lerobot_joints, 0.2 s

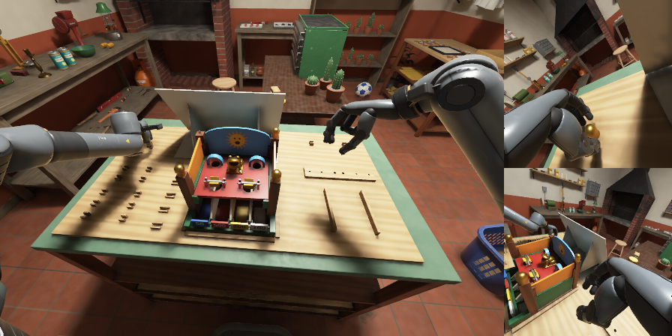R joints 28 61 -1 123 90 -83 28, 511 -186 248, -20 36 -91, 88 48 0, 30, tips 17 23 123, 26 70 125, 6 70 125, -13 40 66. L joints 82 65 -117 70 49 -29 93, 747 468 42, 16 8 -98, -87 -47 -18, 35, tips 17 -21 124, 26 -73 125, 6 -72 125, -13 -40 67. Torso joints 626. Base. Head 3 46. Camera 131 4 542, 70 3 -72, 5 -100 0
{"right_j1.pos": 28.2, "right_j2.pos": 60.9, "right_j3.pos": -1.0, "right_j4.pos": 123.1, "right_j5.pos": 90.4, "right_j6.pos": -83.0, "right_j7.pos": 28.0, "right_grip.pos": 31, "right_thumb_x.pos": 16.7, "right_thumb_y.pos": 23.0, "right_thumb_z.pos": 123.5, "right_index_x.pos": 25.6, "right_index_y.pos": 69.8, "right_index_z.pos": 125.0, "right_middle_x.pos": 5.6, "right_middle_y.pos": 69.7, "right_middle_z.pos": 124.6, "right_ring_x.pos": -13.1, "right_ring_y.pos": 40.2, "right_ring_z.pos": 66.3, "left_j1.pos": 82.2, "left_j2.pos": 65.5, "left_j3.pos": -117.1, "left_j4.pos": 70.0, "left_j5.pos": 49.1, "left_j6.pos": -28.8, "left_j7.pos": 92.8, "left_grip.pos": 36, "left_thumb_x.pos": 16.9, "left_thumb_y.pos": -21.4, "left_thumb_z.pos": 123.6, "left_index_x.pos": 25.9, "left_index_y.pos": -72.5, "left_index_z.pos": 124.8, "left_middle_x.pos": 5.6, "left_middle_y.pos": -72.4, "left_middle_z.pos": 124.8, "left_ring_x.pos": -13.1, "left_ring_y.pos": -40.0, "left_ring_z.pos": 67.1, "t1.pos": 625.5, "forward.pos": 0.0, "left.pos": 0.0, "turn_left.pos": 0.0, "pan.pos": 2.8, "tilt.pos": 45.9}

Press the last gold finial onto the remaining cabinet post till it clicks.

{"right_j1.pos": 28.2, "right_j2.pos": 60.9, "right_j3.pos": -1.0, "right_j4.pos": 123.1, "right_j5.pos": 90.4, "right_j6.pos": -83.0, "right_j7.pos": 28.0, "right_grip.pos": 31, "right_thumb_x.pos": 16.6, "right_thumb_y.pos": 23.0, "right_thumb_z.pos": 123.5, "right_index_x.pos": 25.7, "right_index_y.pos": 70.0, "right_index_z.pos": 125.0, "right_middle_x.pos": 5.6, "right_middle_y.pos": 69.3, "right_middle_z.pos": 124.2, "right_ring_x.pos": -13.3, "right_ring_y.pos": 40.2, "right_ring_z.pos": 66.4, "left_j1.pos": 82.2, "left_j2.pos": 65.5, "left_j3.pos": -117.1, "left_j4.pos": 70.0, "left_j5.pos": 49.1, "left_j6.pos": -28.9, "left_j7.pos": 92.8, "left_grip.pos": 25, "left_thumb_x.pos": 16.9, "left_thumb_y.pos": -26.8, "left_thumb_z.pos": 123.6, "left_index_x.pos": 24.9, "left_index_y.pos": -68.0, "left_index_z.pos": 124.8, "left_middle_x.pos": 5.6, "left_middle_y.pos": -67.9, "left_middle_z.pos": 124.8, "left_ring_x.pos": -13.1, "left_ring_y.pos": -40.5, "left_ring_z.pos": 66.9, "t1.pos": 625.5, "forward.pos": 0.0, "left.pos": 0.0, "turn_left.pos": 0.0, "pan.pos": 2.7, "tilt.pos": 45.8}
